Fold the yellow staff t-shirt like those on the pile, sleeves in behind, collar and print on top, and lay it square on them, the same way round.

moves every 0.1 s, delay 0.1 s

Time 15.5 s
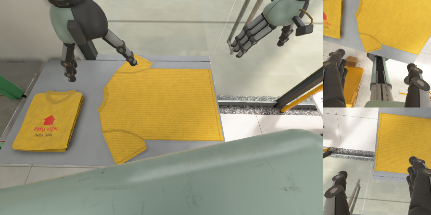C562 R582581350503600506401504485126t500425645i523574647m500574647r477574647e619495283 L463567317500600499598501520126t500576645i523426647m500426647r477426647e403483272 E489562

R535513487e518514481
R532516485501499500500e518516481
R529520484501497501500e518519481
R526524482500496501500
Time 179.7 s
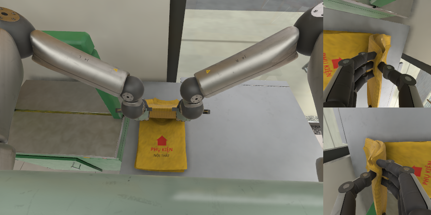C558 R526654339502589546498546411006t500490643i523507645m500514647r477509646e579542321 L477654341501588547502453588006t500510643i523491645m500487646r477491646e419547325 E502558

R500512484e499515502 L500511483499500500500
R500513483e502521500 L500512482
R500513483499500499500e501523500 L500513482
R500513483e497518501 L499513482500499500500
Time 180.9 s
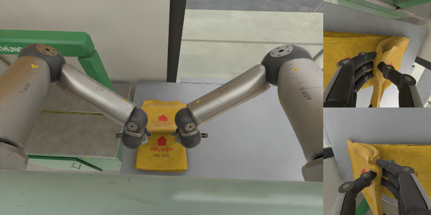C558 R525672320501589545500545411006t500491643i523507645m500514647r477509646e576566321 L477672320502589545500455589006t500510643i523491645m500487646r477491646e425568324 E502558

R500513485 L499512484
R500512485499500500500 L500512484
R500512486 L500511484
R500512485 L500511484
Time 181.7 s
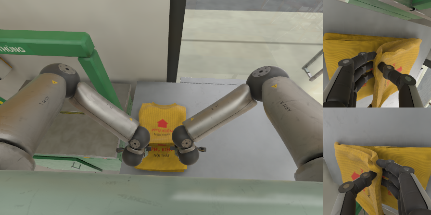C558 R525683309501590544500544410005t500491643i523507645m500514647r477509646e574579318 L476682308501590543499457590006t500510643i523491645m500487646r477491646e428580321 E502558

R499508488 L499508488
R499507489 L500507490
R500507490 L500506490499500500500
R500506492 L500505491
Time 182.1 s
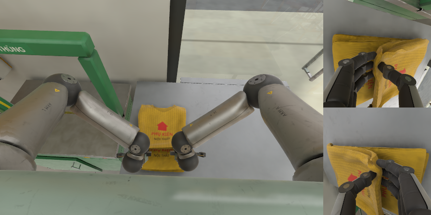C558 R525687304501590543500543410005t500491643i523507645m500514647r477509646e573583316 L476686304501590543499457590006t500510643i523491645m500487646r477491646e427586319 E502558

R500504494 L500504493
R500502495 L500502495
R500501496499500500500 L500501496
hold
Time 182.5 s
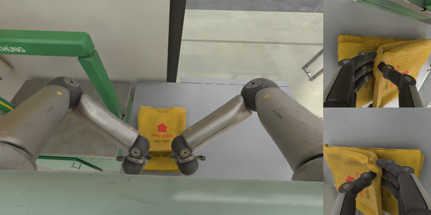C558 R525689302501590543500543410005t500491643i523507645m500514647r477509646e572586315 L476688302501591542499458591006t500510643i523491645m500487646r477491646e427588318 E502558

hold
hold
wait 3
L501498498
hold
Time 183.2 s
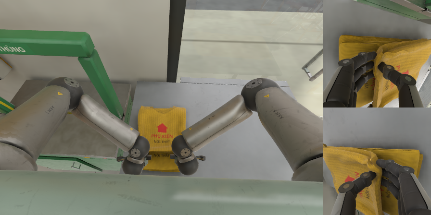C558 R525689302501591542500542409005t500491643i523507645m500514647r477509646e573586315 L476689301501591542499458591006t500510643i523491645m500487646r477491646e427588318 E502558

hold
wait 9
R500499498 L500500498
R500500497 L500500497
R499501495 L500500495
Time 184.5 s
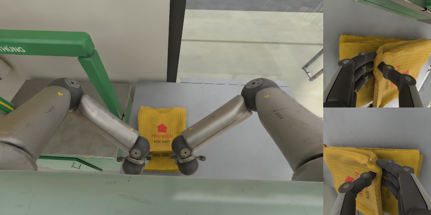C558 R525690301501591542500542409005t500491643i523507645m500514647r477509646e573586315 L476689301501591542499458591006t500510643i523491645m500487646r477491646e428588317 E502558

R499501494 L500501494
R500501493 L500502493
R500502492 L500502492
R500503490 L500502491499500500500
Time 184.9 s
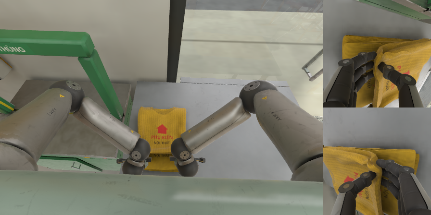C558 R525690299501591542500542409005t500491643i523507645m500514647r477509646e572587314 L476690299501591542499458591006t500510643i523491645m500487646r477491646e428590317 E502558

R500503490 L500502491
R500503490499500500500 L500503490
R500503490 L500503490
R500503490 L500503489499500500500
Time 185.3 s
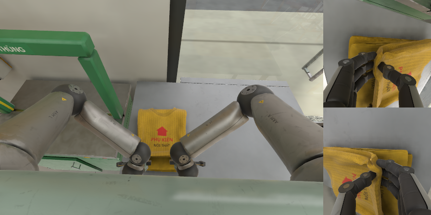C558 R524692296501591541500541409005t500491643i523507645m500514647r477509646e571590313 L476691295501591541500459591006t500510643i523491645m500487646r477491646e428593315 E502558

R499503490 L500503490
R499504490499500500500 L500503490
R500504491 L500503491
R500503492 L500503492499500500500
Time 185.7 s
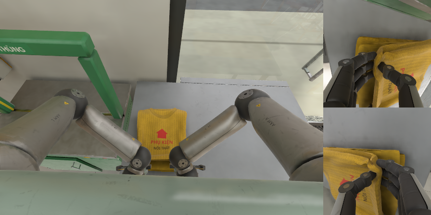C558 R524694292501592540500540408006t500491643i523507645m500514647r477509646e570593311 L476693292501591541499459591006t500510643i523491645m500487646r477491646e429596314 E502558

R499502492 L499503492
R500503492 L499503493e504501500
R500503493499500500500e496501500 L500502493e504501500
R500502494 L500502494e499502498
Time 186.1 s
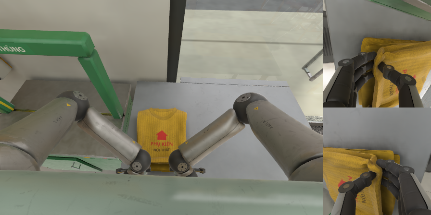C558 R524696289501592540500540408006t500491643i523507645m500514647r477509646e569596310 L476695289501592540500460592006t500510643i523491645m500487646r477491646e430597313 E502558

R500501495 L500502494e495504496
R500502495 L500501495499500500500e493503497
R500501496 L499501496e493501497
R500501497 L500500497
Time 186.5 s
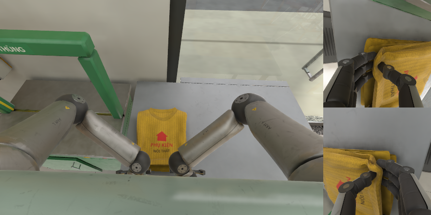C558 R524696287501592540500540408006t500491643i523508646m500514647r477509646e568596310 L476696287501592539500461592006t500510643i523490645m500486647r477491646e428599311 E502558

hold
hold
L500500498
hold
hold
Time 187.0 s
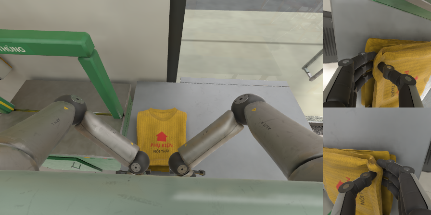C558 R524697287501592540500540408006t500491643i523508646m500514647r477510646e568597310 L475696287501592539500461592006t500510643i523490645m500486647r477491646e427600311 E502558

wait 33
R500500497 L500499498
R500501496 L500500497
R500501495 L500501495
R500502494 L500502494
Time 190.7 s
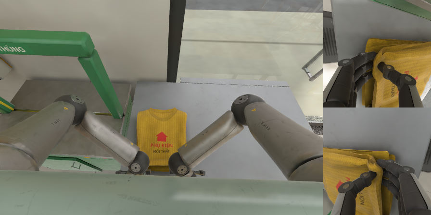C558 R524697287501592540500540408006t500490643i523508646m500514647r477510646e568598309 L475696287501592539500461592006t500510643i523490645m500486647r477491646e427600310 E502558

R500503493499501500500 L500502494
R500503492 L500502494
R500503493
R500503494 L501501496500501501500
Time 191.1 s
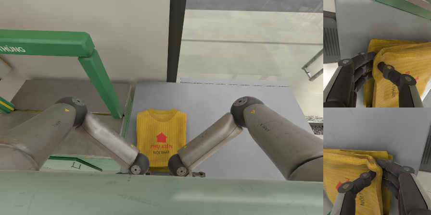C558 R524697285501592540500540408005t500489643i523508646m500513647r477509646e568599308 L475697285501592539500461592006t500510643i523490645m500486647r477491646e427601309 E502558

hold
hold
L500500498
hold
hold
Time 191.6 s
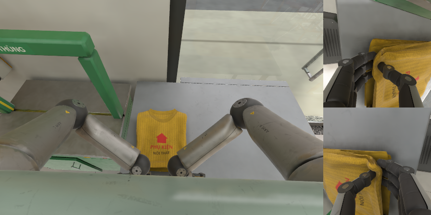C558 R524698285501592540500540408006t500489643i523508646m500513647r477509646e568600308 L475697285501592539501461592006t500510643i523490645m500486647r477491646e427603309 E502558

Rt500509497i500497499m500493497 L500500497t500492497m500508497r500503498
R500502496t500504499i500500499m500496498r500499499 Lt500497499i500501500m500505498r500500499e496500499
R500501495t500495501i500507500m500502499r500506500 L500500496t500506501i500495501m500498499r500494500
R500501495t500495502i500505501m500501500r500504501 L500500496t500506502i500496501m500500499r500495501e493502496
R500501496t500492502i500508501m500505500r500507501 L501499496t500509502i500493501m500496500r500492501e494502497
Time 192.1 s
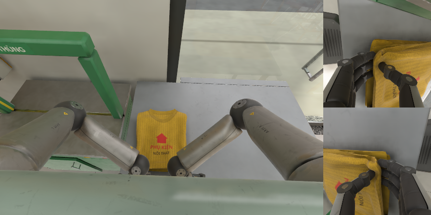C558 R524698284501592539500539408009t500486644i523512646m500513646r477513646e568600307 L475698284501592539501461592010t500513643i523487646m500485646r477488646e426604307 E502558

R500500496t500495501i500504501m500505501r500505501 Li500497500m500498500r500497500e498501499
Rt500492501i500508501m500509501r500509501 L501499497t500509501i500495500m500496500r500495500
R500500497t500495500i500505501m500506501r500506501 Lt500506501i500499500m500499500r500499500e494502497
R500499498t500493500i500505500m500505500r500506501 L501499498t500508500i500496500m500496500r500496500
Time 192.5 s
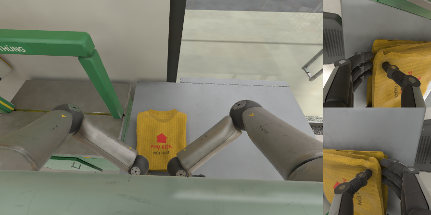C558 R524698283501592539500539408022t500479645i523518647m500519647r477518646e568601307 L475697283501592539501461592021t500521645i523482647m500482646r477482646e424605306 E502558

R500499498t500495500i500501500m500501500r500501500 L500499497i500498500m500498500r500498500e494501496
R500500497t500493500i500504500m500503500r500503500 L500499497t500508500i500495500m500495500r500495500e495501497
R500500497t500495500i500502500m500502500r500501500 L500499497t500502500i500497500m500497500r500497500e498501499
R500499497t500493500i500506500m500505500r500505500 Lt500502500i500494500m500495500r500494500
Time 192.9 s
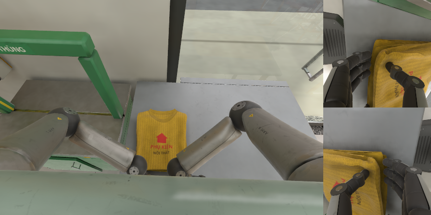C558 R524698282501592539500539408032t500472645i523522647m500522647r477522647e568602306 L475697282501592539501461592033t500528645i523478647m500478646r477478646e420607303 E502558

Rt500496500i500503500m500502500r500503500 L501499497t500499500i500496500r500496500
R500499497t500497500i500505500m500505500r500505500 L501499497t500502500i500494500m500494500r500494500
R500499497i500505500m500505500r500505500 L500499497t500503500i500495500m500495500r500495500
L500499498m500496500
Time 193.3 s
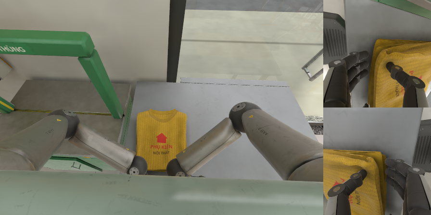C558 R524698281501592539500539408041t500468645i523527647m500527647r477527647e568603306 L475697281501592539501461592040t500530645i523472647m500472647r477472647e420608302 E502558

Le496499499
hold
hold
hold
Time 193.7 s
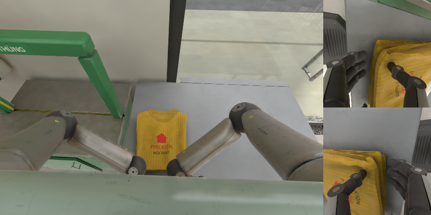C558 R524698281501592539500539408044t500468645i523529647m500529647r477529647e568603306 L475697281501592539501461592043t500531645i523470647m500470647r477470647e418608301 E502558

hold
R500497498 L501497498
R499495498 L502495498499500500500
R499492498499500500500e496496504 L502493497498499500500e483509483
R499489499498500500500e491490509 L501490498498499500500e475513472
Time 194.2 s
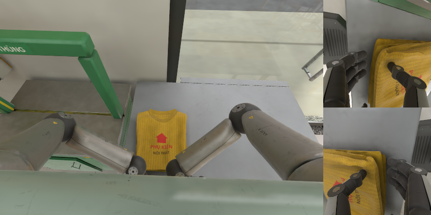C558 R524697281501592539500539408044t500468645i523530647m500530647r477529647e568603305 L476696281501592538501462592044t500531645i523470647m500470647r477470647e417609299 E502558

R498486500498500500500e486483514 L501486498498500500500e470519458
R499484499497500500500e484479516 L501484499498500500500e470522444
R502483500497500500500e488477515 L499483500497500500500e473522435
R503482501497500500500e492476515 L499482502497500500500e479519430
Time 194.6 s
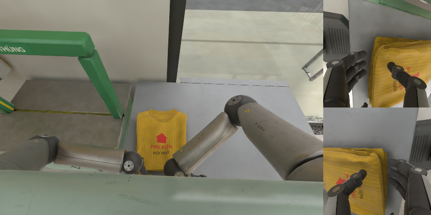C558 R524691281501594535500535406044t500468645i523530647m500530647r477529647e562594312 L476691281501594534500466594044t500531645i523470647m500470647r477470647e402620272 E502558

R505482501497500500500t500498500i500503500m500503500r500503500e496473515 L498482503498500500500t500503500i500498500m500498500r500498500e486514426
R508482502496500500500e500471515 L496481505498500500500e496510425
R510481504496500500500t500498500e509470513 L494479507497500500500i500497500m500497500r500497500e505508421
R512480505496501500500t500497500i500503500m500503500r500503500e520472510 L493478509497500500500t500503500i500497500m500496500r500497500e519505419
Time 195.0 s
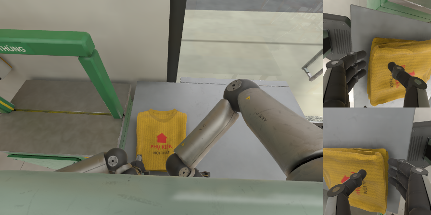C558 R526684282501595531500531405046t500467645i523531647m500531647r477531647e560585317 L475684283501595530501470595046t500533645i523469647m500469647r477469647e398624247 E502558

R514480506496501500500e529475507 L492478510497501500500m500498500e537504421
R517480507496500501500t500495500i500504500m500504500r500504500e535474505 L490478511497501500500t500505500i500496500m500496500r500496500e557503426
R519480508496500501500t500498500i500502500m500502500r500502500e539473502 L488478512497501501500t500503500i500498500m500498500r500498500e573501439
R519480509496500500500t500495500i500504500m500504500r500505500 L486478512497500501500t500505500i500495500m500495500r500495500e579498458
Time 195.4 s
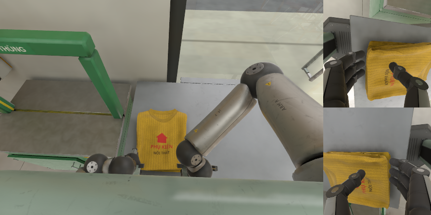C558 R532675285501597525499525403052t500465645i523534647m500534647r477534647e571574321 L470675287502597524502476597052t500536645i523466647m500466647r477466647e415626211 E502558

R520481509496500500500t500498500i500502500m500502500r500502500 L485478513497500500500t500502500i500498500m500498500r500498500e575496477
R521481509497500500500t500495500i500505500m500505500r500505500 L484479513497501500500t500505500i500495500m500495500r500495500
R517485507498500500500t500495500i500505500m500505500r500504500 L487484510498501500500i500496500m500496500r500496500e538499502
R507493503 L495491505t500504500e501502503
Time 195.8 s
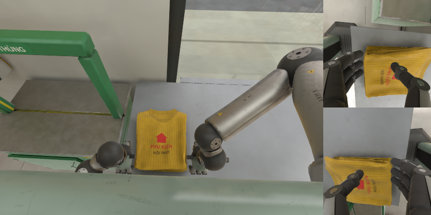C558 R541666290501598519498519402060t500460645i523538647m500538647r477539647e592560318 L460666292501598518504482598061t500540645i523461647m500461647r477461647e451624198 E502558

R500498500 Le482503502
R499498499500500500500 L497498502i500499500m500499500r500499500e481503502
R507493503499500500500t500497500i500503500m500503500r500503500e524496489 L492493505500500500500t500503500i500497500m500497500r500497500e498503505
R517487506498500500500t500498500i500502500m500502500r500502500e541494480 L487486508498501500500t500502500i500498500m500498500r500498500e518503509
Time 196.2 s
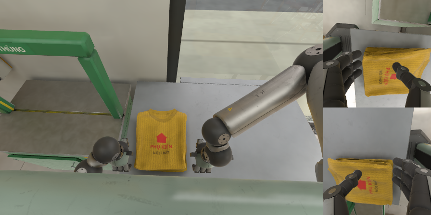C558 R542665290500598519499519402066t500457645i523541647m500541647r477541647e594559317 L460665293500598518504482598066t500543645i523459647m500459647r477459647e446625198 E502558

R521486507498499500500t500495500i500504500m500504500r500505500e541489477 L487484509498501500500t500505500i500495500m500495500r500495500e520504512
R520487506498499500500t500498500i500501500m500501500r500502500 L488487507498501500500t500502500i500498500m500498500r500498500e510506513
R515489506t500495500i500504500m500504500r500505500 L487489506t500504500i500496500m500496500r500496500e504507513
R510490505499500500500t500498500i500502500m500502500r500502500 L486491505499501500500t500502500i500498500m500498500r500498500e500506512
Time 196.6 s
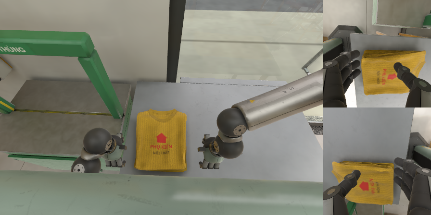C558 R549660293500599515500515401072t500454645i523544647m500544647r477544647e609555309 L453659297501599515506485599073t500546645i523456647m500455647r477456647e452626202 E502558

R506493503t500495500i500505500m500505500r500505500 L489494503t500505500i500495500m500495500r500495500
R505495501t500495500i500505500m500505500r500504500 L494496502t500505500i500495500m500495500r500495500
R503498500t500496500
L499499499m500498500r500498500
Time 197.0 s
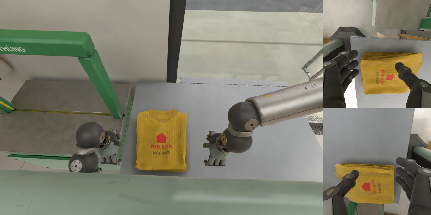C558 R554657295500599514500514401081t500450645i523549647m500549647r477549647e617551303 L450656299501599514507486599081t500550645i523451647m500451647r477451647e454628205 E502558

L499500499
hold
hold
hold
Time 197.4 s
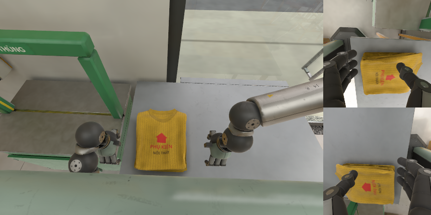C558 R554657295500599514500514401084t500448645i523550647m500550647r477550647e616551303 L449656299500599514507486599084t500552645i523449647m500450647r477450647e453628206 E502558

Le505500502
Le500500501
hold
hold
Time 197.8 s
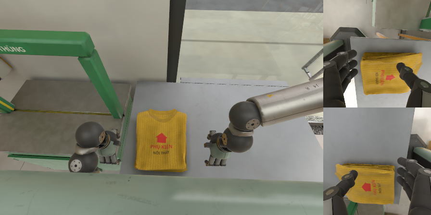C558 R554657295500599514500514401085t500448645i523550647m500550647r477550647e616551303 L449656299500599514507486599085t500552645i523449647m500450647r477450647e453628206 E502558

hold
hold
hold
hold
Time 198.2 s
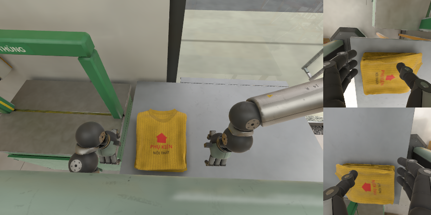C558 R554657295500599514500514401085t500448645i523550647m500550647r477550647e617551303 L449656299500599514507486599085t500552645i523449647m500450647r477450647e453628206 E502558

hold
hold
hold
hold
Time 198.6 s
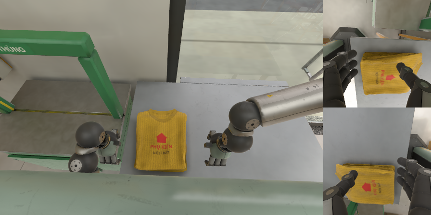C558 R554657295500599514500514401085t500448645i523550647m500550647r477550647e616551303 L449656299500599514507486599085t500552645i523449647m500450647r477450647e453628206 E502558

done
